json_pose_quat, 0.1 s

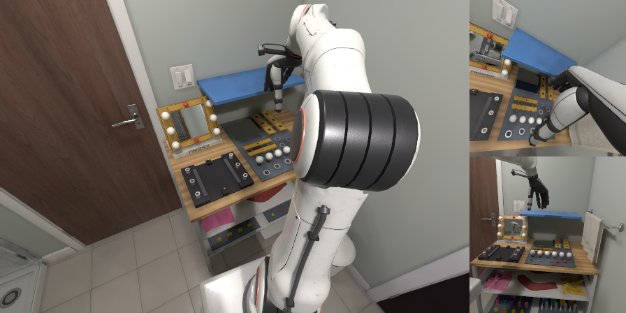R 623 -247 405, 0 0 -100, 97 -24 0, 136, tips 21 -16 175, 30 149 177, 6 149 178, -18 150 173, -40 147 146. Base. Head -20 45. Camera 18 128 769, 67 -24 -71, -34 -94 0
{"arm": {"position": [0.623, -0.247, 0.405], "rotation": [0.001, -0.787, -0.617, 0.002], "gripper": 0.136, "thumb": [0.021, -0.016, 0.175], "index": [0.030, 0.149, 0.177], "middle": [0.006, 0.149, 0.178], "ring": [-0.018, 0.150, 0.173], "little": [-0.040, 0.147, 0.146]}, "base": [0.000, 0.000, 0.000], "head": [-0.342, 0.784]}

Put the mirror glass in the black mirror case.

{"arm": {"position": [0.624, -0.247, 0.405], "rotation": [0.002, -0.787, -0.618, 0.001], "thumb": [0.021, -0.015, 0.175], "index": [0.030, 0.148, 0.177]}, "base": [0.005, -0.053, -0.002], "head": [-0.341, 0.784]}
